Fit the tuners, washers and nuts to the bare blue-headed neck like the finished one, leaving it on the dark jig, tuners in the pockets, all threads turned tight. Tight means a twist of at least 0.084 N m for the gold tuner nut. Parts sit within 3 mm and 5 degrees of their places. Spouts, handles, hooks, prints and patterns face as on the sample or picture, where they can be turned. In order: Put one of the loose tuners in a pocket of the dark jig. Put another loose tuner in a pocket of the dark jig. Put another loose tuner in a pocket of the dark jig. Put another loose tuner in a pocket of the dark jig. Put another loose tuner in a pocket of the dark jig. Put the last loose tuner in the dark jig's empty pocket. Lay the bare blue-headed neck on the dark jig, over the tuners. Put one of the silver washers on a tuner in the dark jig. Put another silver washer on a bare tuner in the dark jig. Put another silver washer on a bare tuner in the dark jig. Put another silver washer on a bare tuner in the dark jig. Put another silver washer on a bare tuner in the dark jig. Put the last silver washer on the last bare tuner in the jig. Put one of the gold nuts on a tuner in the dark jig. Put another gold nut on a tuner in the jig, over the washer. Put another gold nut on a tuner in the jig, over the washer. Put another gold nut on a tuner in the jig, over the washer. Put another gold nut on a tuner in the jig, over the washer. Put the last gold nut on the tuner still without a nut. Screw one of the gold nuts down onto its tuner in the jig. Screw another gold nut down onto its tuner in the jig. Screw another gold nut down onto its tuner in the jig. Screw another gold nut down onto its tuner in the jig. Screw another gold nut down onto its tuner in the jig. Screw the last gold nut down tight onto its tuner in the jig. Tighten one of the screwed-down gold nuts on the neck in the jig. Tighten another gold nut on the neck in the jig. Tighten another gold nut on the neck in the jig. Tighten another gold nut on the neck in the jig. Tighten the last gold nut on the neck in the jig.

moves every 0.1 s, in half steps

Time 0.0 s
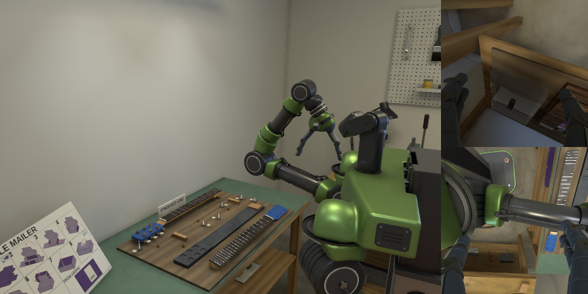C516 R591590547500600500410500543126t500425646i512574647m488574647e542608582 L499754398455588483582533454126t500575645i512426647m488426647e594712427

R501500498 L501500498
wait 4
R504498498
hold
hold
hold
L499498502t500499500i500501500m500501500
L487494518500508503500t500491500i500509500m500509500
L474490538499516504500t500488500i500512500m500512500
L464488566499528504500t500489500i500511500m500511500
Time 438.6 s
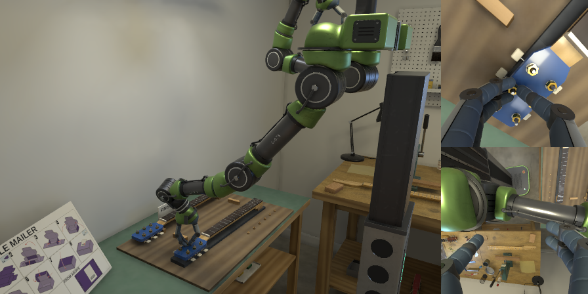C516 R610481612512598487417517554090t500446646i512553647m488553647e569509651 L469686558499600501599501488001t500511645i512493646m488492647e521597519

L499500494497664500500
L499500494497664500500
L498500496497664500500
L498500496498664503500
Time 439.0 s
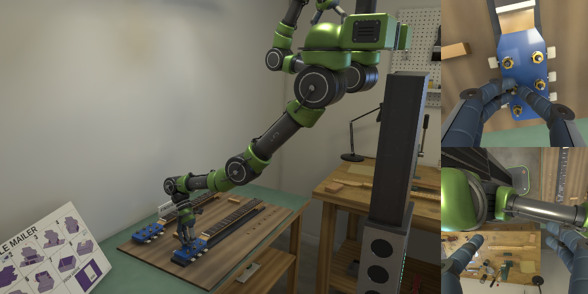C516 R610481612512598487417517554090t500446646i512553647m488553647e569509651 L469686557501600502554501416001t500511645i512493646m488492647e523596524

L497500498498664503500
L497500498499664504500
L498500499499666504500
L498500499499666504500
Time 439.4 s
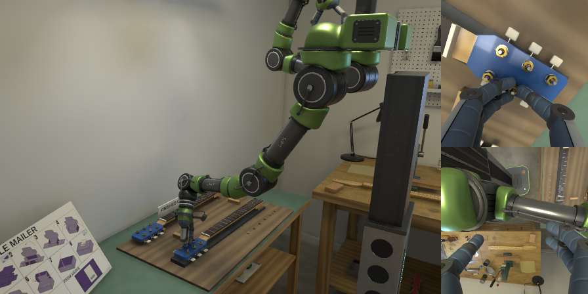C516 R610481612512598487417517554090t500446646i512553647m488553647e569509651 L468686557502600501470502405001t500511645i512493646m488492647e536605520

L497500500499666504500
L499500502499666504500
L499500502501666506500
L500500500501658506500
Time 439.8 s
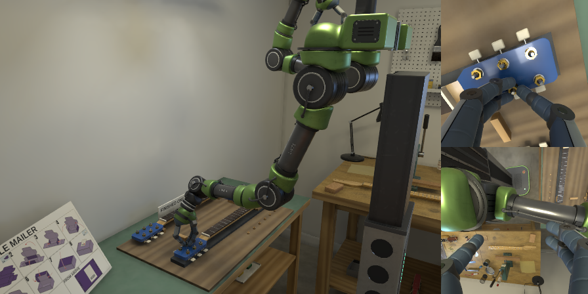C516 R610481612512598487417517554090t500446646i512553647m488553647e569509651 L468686557503600500407502463001t500511645i512493646m488492647e548612509

L502500501504646505500
L500500500504628505500t500495498i500502499
L499500502504588505500t500498500i500501500m500501500
L500498500504542505500t500501500i500499500m500499500
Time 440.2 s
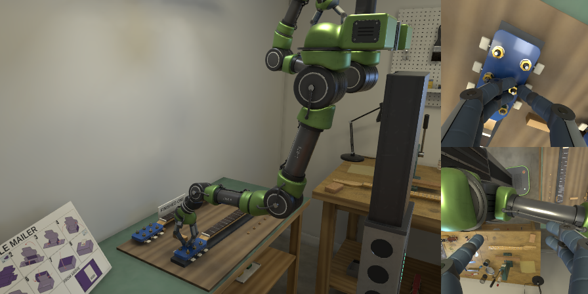C516 R610481612512598487417517554090t500446646i512553647m488553647e569509651 L468686558501600499406502533002t500511645i512493646m488492647e553615503

L500496500502498504500t500502500i500498500m500498500
L501494498502466501500t500503500i500496500m500496500
L501492498500430500500t500503500i500496500m500496500
L500492497500400500500m500497500
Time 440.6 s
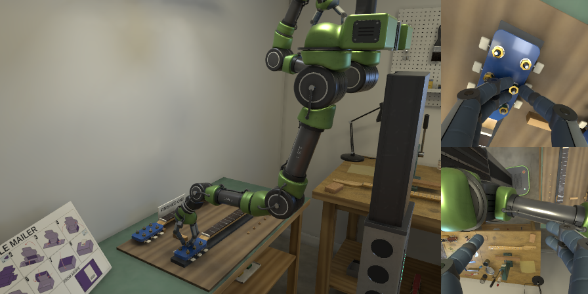C516 R610481612512598487417517554090t500446646i512553647m488553647e569509651 L468686557501600500403501524008t500515646i512489647m488489647e554615503

L500492497499372502500i500497500m500497500
L497494498499354502500
L500496497500342503500t500499500
L500496497498336503500i500499500
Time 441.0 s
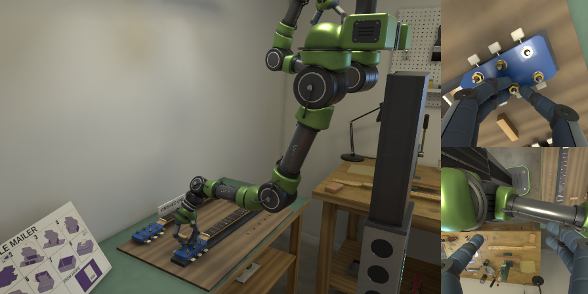C516 R610481612512598487417517554090t500446646i512553647m488553647e569509651 L468686557502600501411502454012t500516646i512487647m488486647e548612510

L500496497498334503500
L500496497497334500500
L502496497497334500500
L504496495498334499500
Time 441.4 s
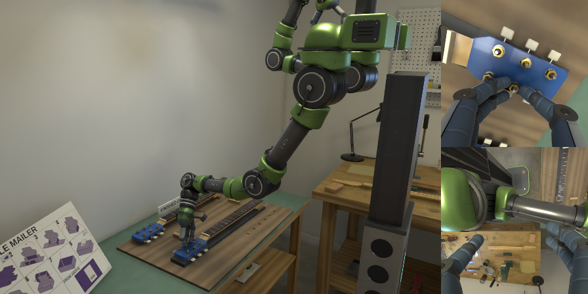C516 R610481613512598487417517554090t500446646i512553647m488553647e569509651 L468686557500600501481501402012t500515646i512486647m488486647e535604520

L505494496498334499500
L505494496500334497500
L505496496500334497500
L504496498500334497500
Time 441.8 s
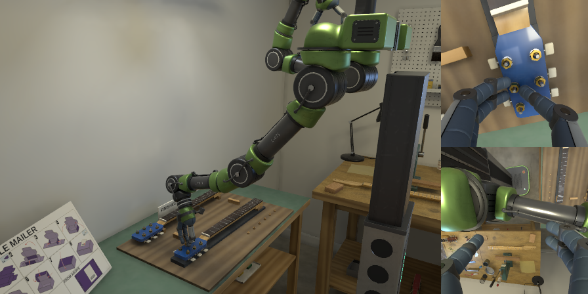C516 R610481613512598487417517554090t500446646i512553647m488553647e569509651 L468685557499600501565501424012t500515646i512486647m488486647e523596524

L504496498500334497500
L503496500501334498500
L504498498501334498500
L503498500501334498500
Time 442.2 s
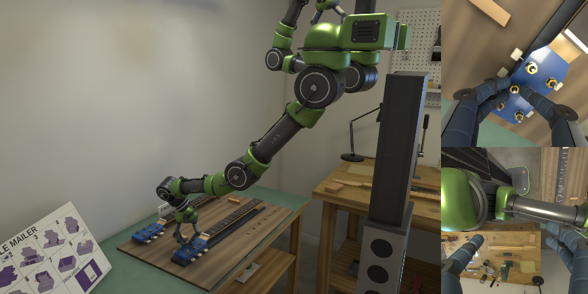C516 R610481612512598487417517554090t500446646i512553647m488553647e569509651 L468685558499600499600501503012t500515646i512486647m488486647e522599517

L503498500501334498500
L503496500503334500500
L503498500503334500500
L501496498503334500500
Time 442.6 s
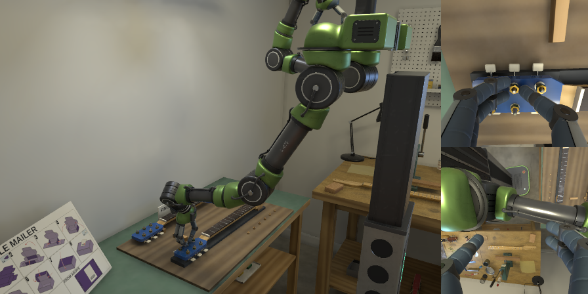C516 R610481612512598487417517554090t500446646i512553647m488553647e569509651 L468685558499600498560502580012t500515646i512486647m488486647e534607508

L500498500503334500500
L500500500503334502500
L500502500503342502500
L500504500502354504500
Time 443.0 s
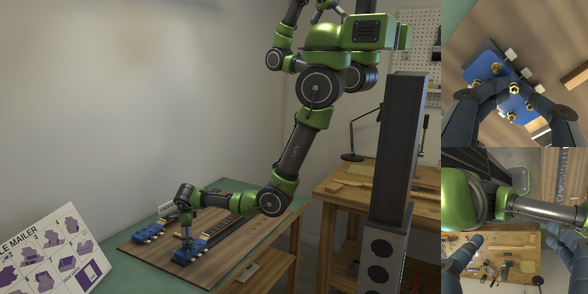C516 R610481612512598487417517554090t500446646i512553647m488553647e569509651 L468686557502600498474502597012t500515646i512486647m488486647e547613502

L499504502502372504500
L499502502502408504500
hold
hold
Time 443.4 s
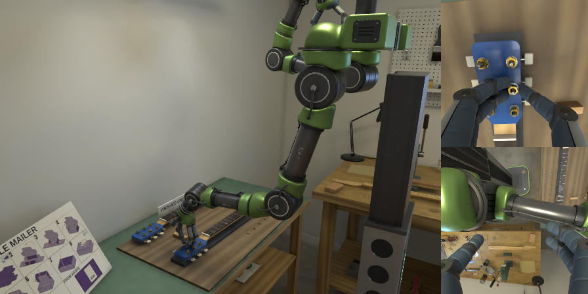C516 R610481613512598487417517554090t500446646i512553647m488553647e569509651 L468686558501600500426500567012t500515646i512486647m488486647e553615501

L501500498502492501500
hold
hold
hold
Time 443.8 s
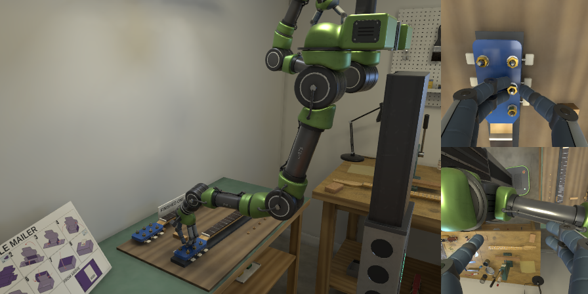C516 R610481612512598487417517554090t500446646i512553647m488553647e569509651 L468686558500600501424500565012t500515646i512486647m488486647e553615501

L501496498t500496500i500503500m500504500
L501496498498504499500t500494500i500505500m500506500
L503496500500520500500i500505500
L503496500500544500500t500499500i500505500m500500499
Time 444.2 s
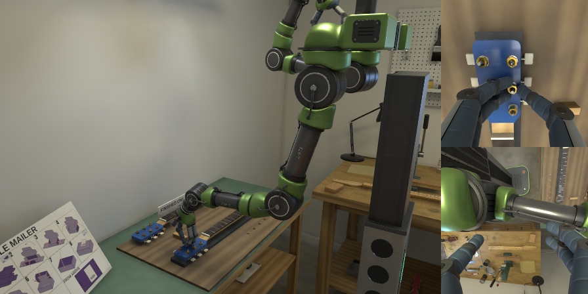C516 R610481612512598487417517554090t500446646i512553647m488553647e569509651 L468686558500600500425500567006t500512646i512489647m488489648e553615501

L504498498500578500500t500496498i500502499m500503498
L504498498500606500500t500493497i500504498m500506498
L503500500500630500500i500502498m500505499
L503498500502648501500i500503498m500504499
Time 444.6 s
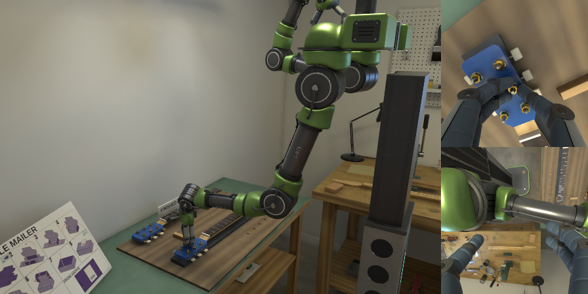C516 R610481613512598487417517554090t500446646i512553647m488553647e569509651 L468686558500600499474501597004t500512646i512490646m488490647e549614502

L503498500503660500500t500493497
L503498500503664500500t500492497i500503499
L504498498501666498500m500504498
L502498497501666498500t500492497
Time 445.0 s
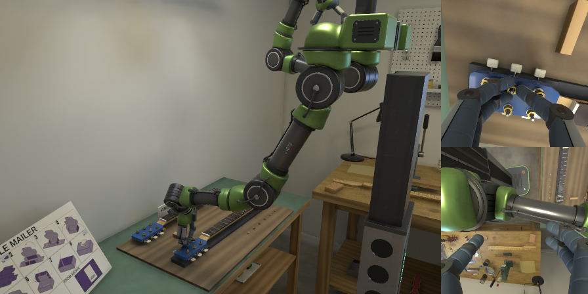C516 R610481613512598487417517554090t500446646i512553647m488553647e569509651 L469686558499600499558501581002t500510645i512491646m488491646e536609507

L504498495500666497500i500503499m500504499
L502496494500666497500m500503499
L502496494500666497500
L501496496500668497500
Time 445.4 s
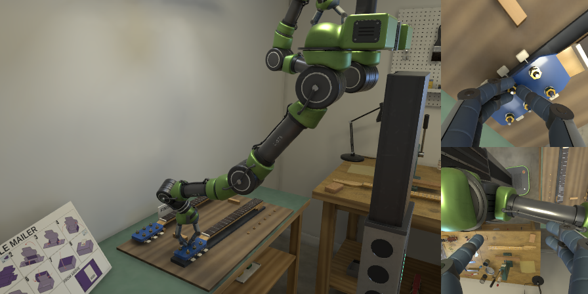C516 R610481612512598487417517554090t500446646i512553647m488553647e569509651 L469686558499600501600501506001t500510645i512491646m488492646e524600516

L499496494497668498500
L499496494496668499500
L498496496497666500500
L500498497497666500500
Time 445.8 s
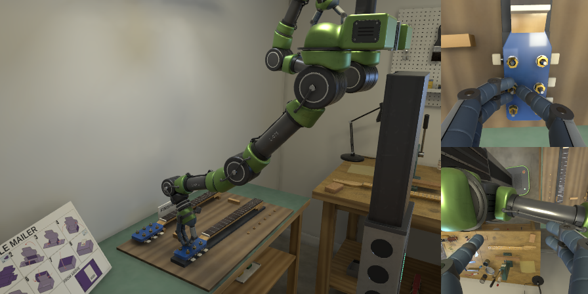C516 R610481612512598487417517554090t500446646i512553647m488553647e569509651 L469686557500600502567501426001t500510645i512491646m488492646e521595524

L498498499498668503500
L498498499498668503500
L498498499498668503500
L497498500498668503500
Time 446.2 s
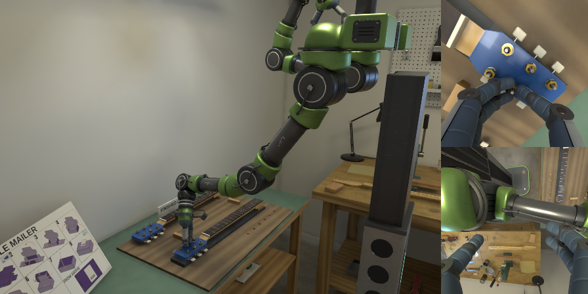C516 R610481612512598487417517554090t500446646i512553647m488553647e569509651 L468686557501600502484502401001t500510645i512492646m488492646e532603522

L497498500498668503500
L499498502499668504500
L500498500499668504500
L502498501501668506500
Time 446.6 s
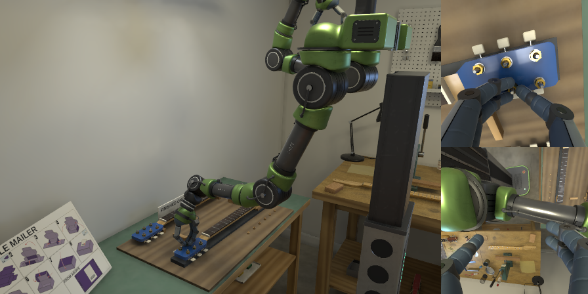C516 R610481612512598487417517554090t500446646i512553647m488553647e569509651 L468686557503600500412502452001t500510645i512492646m488492646e545611512

L502498501501660506500
L502498501502648504500
L502498501504630505500t500495498m500503499
L499498502504590505500t500498500i500501500m500501500
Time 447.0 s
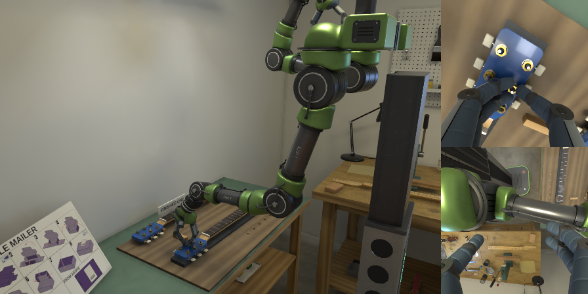C516 R610481612512598487417517554090t500446646i512553647m488553647e569509651 L468686558502600499404502528001t500510645i512492646m488492646e553614504

L500498500504546505500t500501500i500499500m500499500
L500494500502502504500t500502500i500498500m500498500
L501492498502470501500t500503500i500496500m500496500
L502492497500432500500
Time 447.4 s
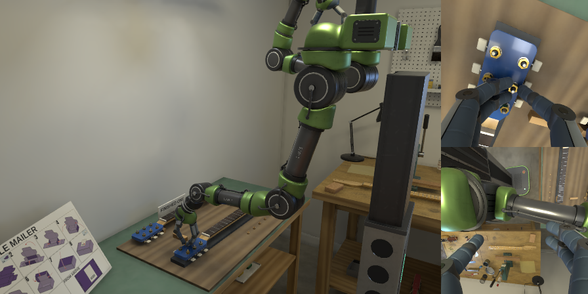C516 R610481612512598487417517554090t500446646i512553647m488553647e569509651 L468686558500600500405500531007t500513646i512489646m488489646e554615502

L501492496500400500500t500502500i500498500
L500494497500374500500i500499500m500498500
L498494499499354502500i500499500
L498496499499342502500
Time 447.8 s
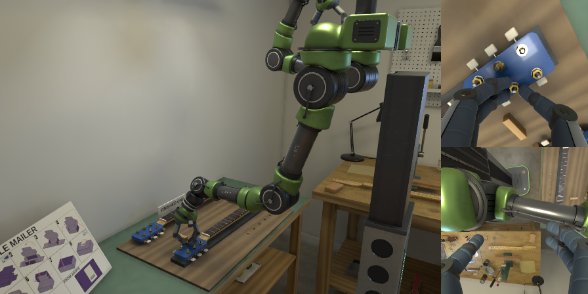C516 R610481612512598487417517554090t500446646i512553647m488553647e569509651 L468685557502600501406502466010t500515646i512487646m488487646e550613507

L500496497498336503500m500499500
L500496497498334503500t500501500i500499501
L501496496497334500500
L502496497497334500500
